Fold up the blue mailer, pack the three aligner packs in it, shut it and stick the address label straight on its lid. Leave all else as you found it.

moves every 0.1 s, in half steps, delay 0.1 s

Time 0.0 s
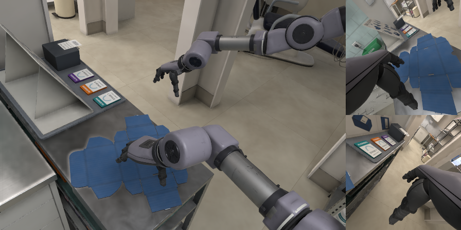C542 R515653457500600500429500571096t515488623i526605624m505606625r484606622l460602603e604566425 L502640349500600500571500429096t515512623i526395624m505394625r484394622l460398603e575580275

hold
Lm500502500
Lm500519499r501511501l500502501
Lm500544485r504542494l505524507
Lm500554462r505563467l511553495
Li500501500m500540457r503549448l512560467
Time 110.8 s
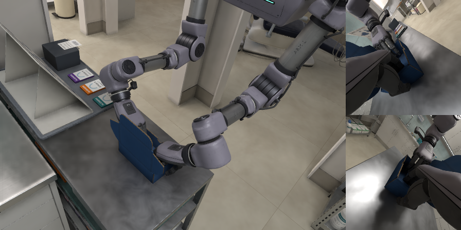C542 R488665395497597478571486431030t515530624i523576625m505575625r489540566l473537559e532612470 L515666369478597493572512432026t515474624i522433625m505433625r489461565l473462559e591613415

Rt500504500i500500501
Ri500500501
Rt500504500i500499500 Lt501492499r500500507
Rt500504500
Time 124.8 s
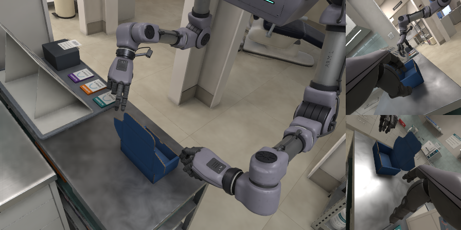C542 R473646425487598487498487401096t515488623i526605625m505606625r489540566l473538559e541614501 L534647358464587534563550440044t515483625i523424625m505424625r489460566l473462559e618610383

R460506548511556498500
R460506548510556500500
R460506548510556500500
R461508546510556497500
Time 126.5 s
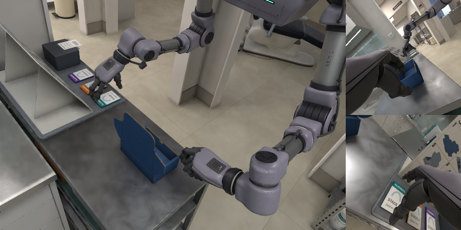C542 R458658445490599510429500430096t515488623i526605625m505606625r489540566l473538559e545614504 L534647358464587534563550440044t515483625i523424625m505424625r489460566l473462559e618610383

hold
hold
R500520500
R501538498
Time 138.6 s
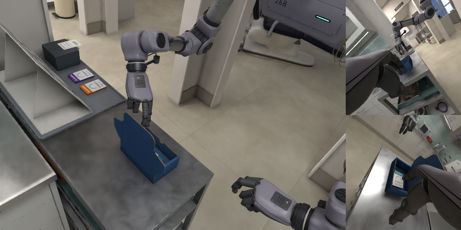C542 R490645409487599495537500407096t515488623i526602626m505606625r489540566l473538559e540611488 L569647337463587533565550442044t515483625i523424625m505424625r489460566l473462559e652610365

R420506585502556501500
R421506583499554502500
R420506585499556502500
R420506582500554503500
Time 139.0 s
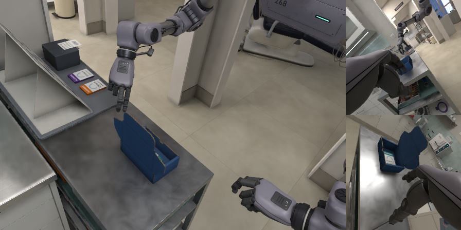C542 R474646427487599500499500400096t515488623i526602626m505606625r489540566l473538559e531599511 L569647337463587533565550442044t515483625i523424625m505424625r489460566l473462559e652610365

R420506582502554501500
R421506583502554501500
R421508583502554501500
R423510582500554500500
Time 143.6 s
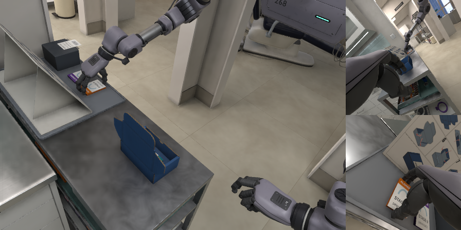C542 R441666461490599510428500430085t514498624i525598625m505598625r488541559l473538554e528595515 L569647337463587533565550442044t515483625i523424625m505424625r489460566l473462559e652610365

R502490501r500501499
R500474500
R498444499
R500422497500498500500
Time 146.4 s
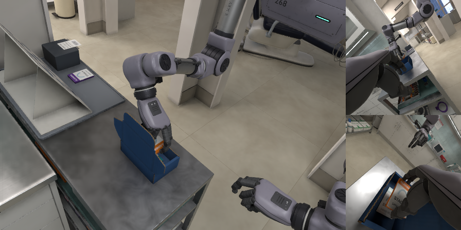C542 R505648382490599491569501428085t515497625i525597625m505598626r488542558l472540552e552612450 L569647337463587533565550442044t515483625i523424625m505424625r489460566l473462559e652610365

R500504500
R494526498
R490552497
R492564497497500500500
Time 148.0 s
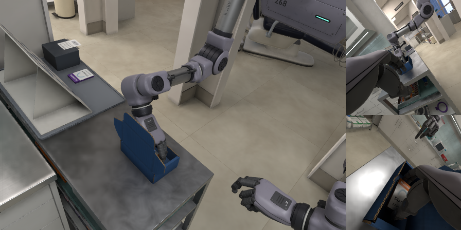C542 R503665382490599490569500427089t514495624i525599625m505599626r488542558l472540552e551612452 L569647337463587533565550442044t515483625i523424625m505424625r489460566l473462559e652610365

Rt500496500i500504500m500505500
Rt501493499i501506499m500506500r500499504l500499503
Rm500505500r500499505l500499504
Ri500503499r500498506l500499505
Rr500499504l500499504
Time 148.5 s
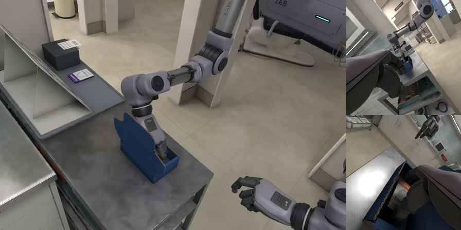C542 R503665382490599490569500427096t514488623i526605624m505606626r489541562l473539555e551612452 L569647337463587533565550442044t515483625i523424625m505424625r489460566l473462559e652610365

Rr500499503l500499504
Rr500500502
hold
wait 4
R502482501
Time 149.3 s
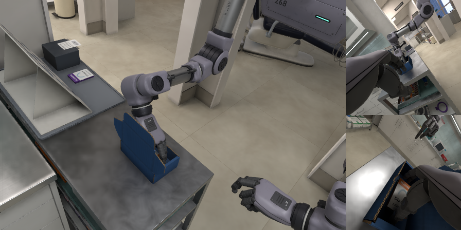C542 R503665382490599490569500427096t514488623i526606624m505606626r489540566l473538560e551612452 L569647337463587533565550442044t515483625i523424625m505424625r489460566l473462559e652610365

R502446501
R499422512500504500500
R491424534500510500500
R480444564501516498500
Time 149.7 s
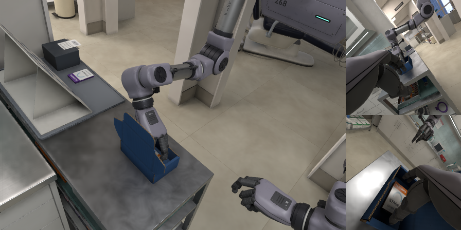C542 R503655382489599489568500427096t515488623i526606624m505606626r489540566l473538560e552613452 L569647337463587533565550442044t515483625i523424625m505424625r489460566l473462559e652610365

R466460588501524498500
R453474601501532498500
R438486604500538500500
R422496602500544500500
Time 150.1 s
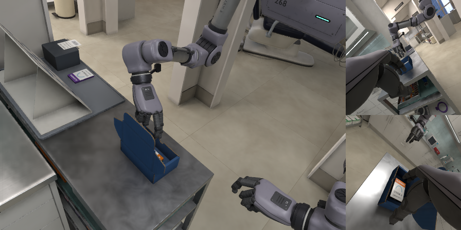C542 R497646398488599492555500417096t515488623i526606624m505606626r489540566l473538560e546614471 L569647337463587533565550442044t515483625i523424625m505424625r489460566l473462559e652610365

R412502599500546500500
R408504598500550500500
R409504596498548499500
R409506596498548499500
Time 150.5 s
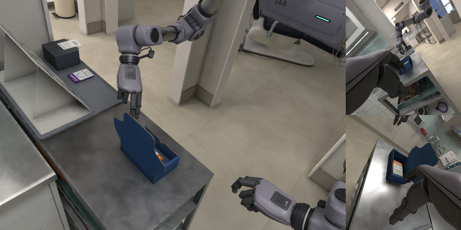C542 R480646419486599497526500403096t515488623i526606624m505606626r489540566l473538560e533604502 L569647337463587533565550442044t515483625i523424625m505424625r489460566l473462559e652610365

R405506598500550500500
R405506598500550503500
R406506596500550503500
R405506598499550502500
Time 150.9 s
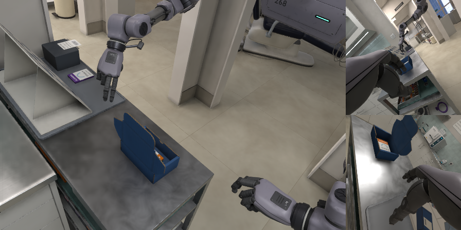C542 R461647439487599501491500400096t515488623i526606624m505606626r489540566l473538560e522585522 L569647337463587533565550442044t515483625i523424625m505424625r489460566l473462559e652610365

R405506598500550500500
R405506598502550501500
R406506596502550501500
R411510593502548501500
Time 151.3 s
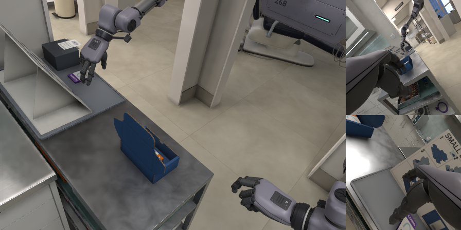C542 R442648460488599505457499410096t515488623i526606624m505606626r489540566l473538560e515572529 L569647337463587533565550442044t515483625i523424625m505424625r489460566l473462559e652610365

R419516584502542501500
R439534564502532501500
R467558535502518501500
R490562513502508501500
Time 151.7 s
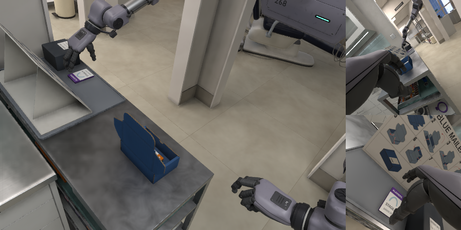C542 R426650477490599508432499426096t515488623i526606624m505606626r489540566l473538560e513573527 L569647337463587533565550442044t515483625i523424625m505424625r489460566l473462559e652610365

R501540498
hold
R500502500
hold
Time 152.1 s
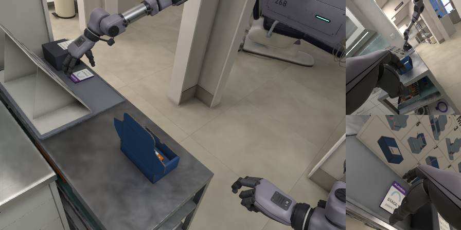C542 R424659479490599509430499429096t515488623i526606624m505606626r489540566l473538560e515581521 L569647337463587533565550442044t515483625i523424625m505424625r489460566l473462559e652610365

hold
R502518494500502500500
R503536492
R505542491500502497500
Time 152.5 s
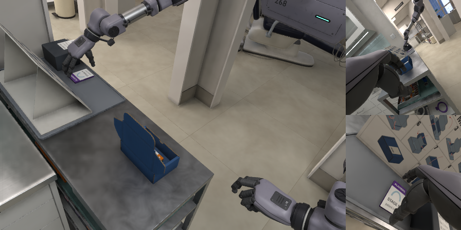C542 R424660479489599510429499429096t515488623i526606624m505606626r489540566l473538560e516583520 L569647337463587533565550442044t515483625i523424625m505424625r489460566l473462559e652610365

R502532497
R498516499
hold
Rt501500500
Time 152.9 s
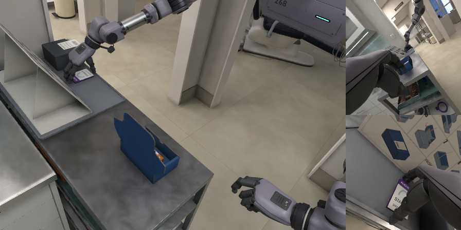C542 R425666477491599509429500430096t514488623i526606624m505606626r489540566l473538560e517588515 L569647337463587533565550442044t515483625i523424625m505424625r489460566l473462559e652610365

hold
Rt501502501i499494502m500499500
Rt500505502i499491502m500495500
Rt500507502i499492501
R502502501t500505501m500496500
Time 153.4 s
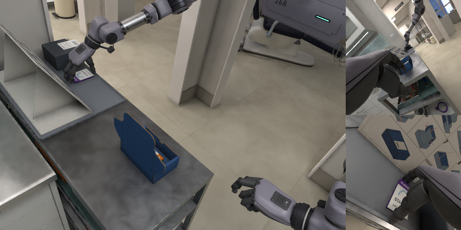C542 R425666477491599510429500430096t515489624i525599626m505603626r489540566l473538560e517588515 L569647337463587533565550442044t515483625i523424625m505424625r489460566l473462559e652610365

R502502501t500504501i500496500m500496500
Rt500506500i500495500m500496500
Rm500496500
Rt501504501i500498500m500496500
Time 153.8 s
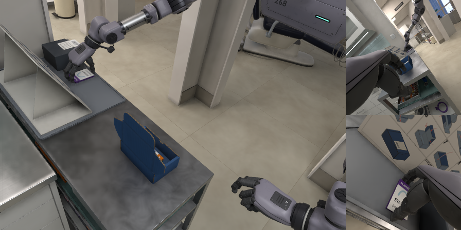C542 R425666477491599510429500430089t514492624i525595625m505598626r489540566l473538560e517588515 L569647337463587533565550442044t515483625i523424625m505424625r489460566l473462559e652610365

Rt501501501i500501500m500495500
Rm500495500
Rt501505501i500498500m500500499
Rt500510502i500495501m500499500r500500498l500500498
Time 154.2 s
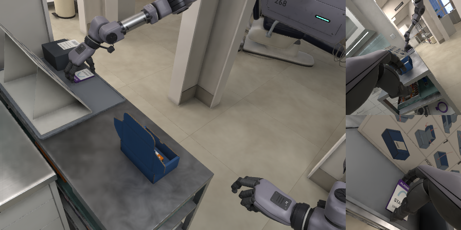C542 R425666477491599510429500430088t515492624i525596625m505594625r489540566l473538560e517588515 L569647337463587533565550442044t515483625i523424625m505424625r489460566l473462559e652610365

Rt500512502r500500497
Rt500511502m500497501r500500497l500500497
Rm500497500r500500497
Rt501509501r500500497l500500498
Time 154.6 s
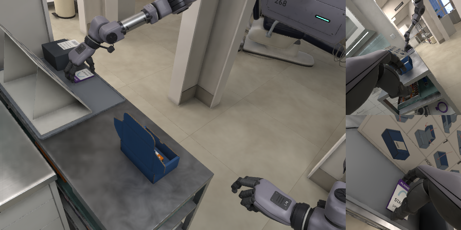C542 R425666477491599510429501430086t514494624i525595626m505595626r489540563l473538557e517587515 L569647337463587533565550442044t515483625i523424625m505424625r489460566l473462559e652610365

Rr500500497l500500498
hold
R500500500i500495500r500501498l500501498
R502488501500500503500
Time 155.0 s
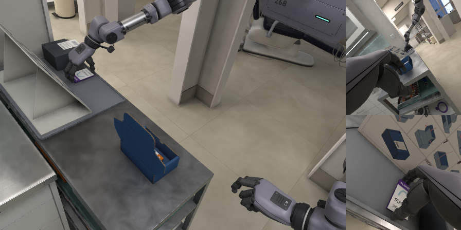C542 R425666477491599510429501430086t514494624i525595626m505595625r489540560l473538555e517587515 L569647337463587533565550442044t515483625i523424625m505424625r489460566l473462559e652610365

R502470501
R499442502r500501499l500501499
R501422498
R515426484500492500500
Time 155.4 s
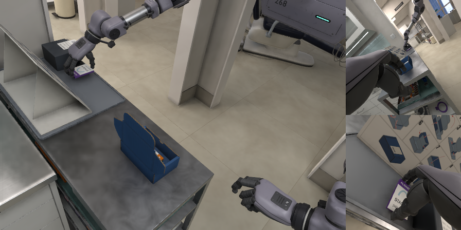C542 R425658478490599510429500430086t514494624i525595625m505595625r488542558l473539553e516583520 L569647337463587533565550442044t515483625i523424625m505424625r489460566l473462559e652610365

R534442466500482500500
R557468441498470499500
R574484423498462499500
R583494415500456500500
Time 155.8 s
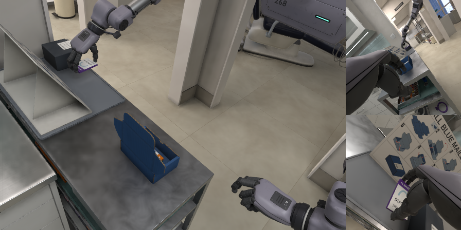C542 R433647469488599509440500420086t514494624i525595625m505595625r488542558l472539553e514571529 L569647337463587533565550442044t515483625i523424625m505424625r489460566l473462559e652610365

R588496411500454500500
R588498411500452497500
R585498412500454497500
R583496410498454499500
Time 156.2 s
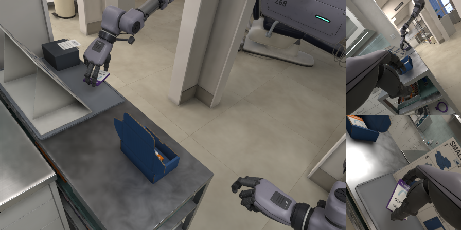C542 R451647451486599505469500405086t514494624i525595625m505595625r488542558l472539553e517576528 L569647337463587533565550442044t515483625i523424625m505424625r489460566l473462559e652610365

R586496410500454500500
R585498412500454500500
R585498412498454499500
R583496410500454497500
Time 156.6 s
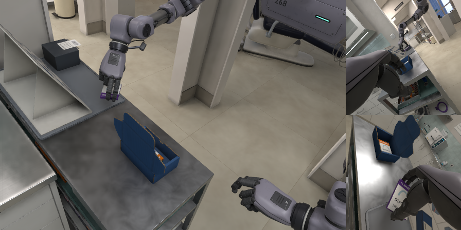C542 R468646432485599500501500400086t514494624i525595625m505595625r488542558l472539553e525590519 L569647337463587533565550442044t515483625i523424625m505424625r489460566l473462559e652610365

R586496410501452498500
R585496409500452500500
R585498409498454499500
R578498411500458497500
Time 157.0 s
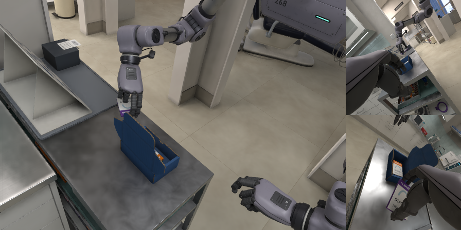C542 R485645414486599495534500406086t514494624i525595625m505595625r488542558l472539553e535606498 L569647337463587533565550442044t515483625i523424625m505424625r489460566l473462559e652610365

R572502412501460498500
R559506416501466498500
R547510418501470498500
R539510419500474500500
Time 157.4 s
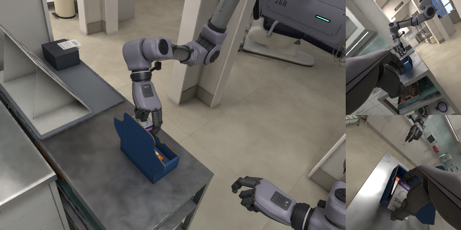C542 R499646396488599492558500418086t514494624i525595625m505595625r488542558l472539553e547614470 L569647337463587533565550442044t515483625i523424625m505424625r489460566l473462559e652610365

R535510423500476500500
R524508450500484500500
hold
hold
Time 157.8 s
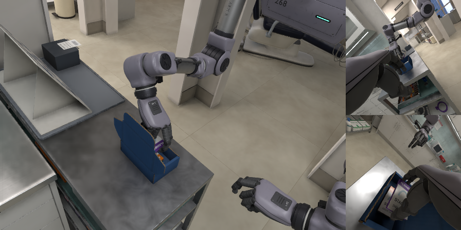C542 R505648382490599490569500428086t514494624i525595625m505595625r488542558l472539553e552613451 L569647337463587533565550442044t515483625i523424625m505424625r489460566l473462559e652610365

hold
hold
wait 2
R499500502
hold
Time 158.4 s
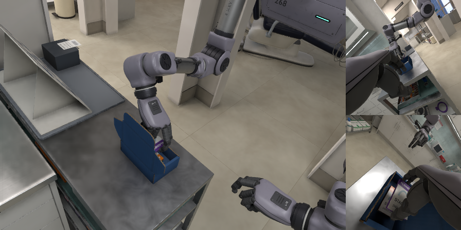C542 R505648383490599490569500427086t514494624i525595625m505595625r488542558l472539553e553613451 L569647337463587533565550442044t515483625i523424625m505424625r489460566l473462559e652610365

hold
hold
R495524493
R491548488501500498500
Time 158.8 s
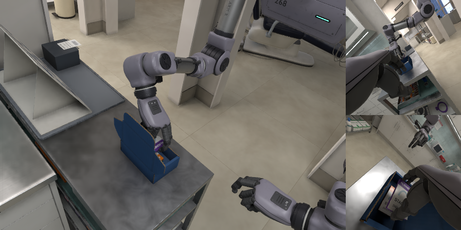C542 R505648383490599490569500427086t514494624i525595625m505595625r488542558l472539553e552613451 L569647337463587533565550442044t515483625i523424625m505424625r489460566l473462559e652610365

R493558492
R497552498
R500544500
R500530500
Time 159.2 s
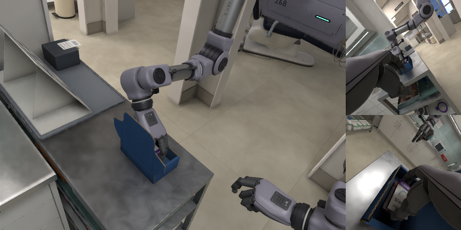C542 R504659382491599491569500427086t514494624i525595625m505595625r488542558l472539553e551612451 L569647337463587533565550442044t515483625i523424625m505424625r489460566l473462559e652610365

R500516500
hold
hold
hold
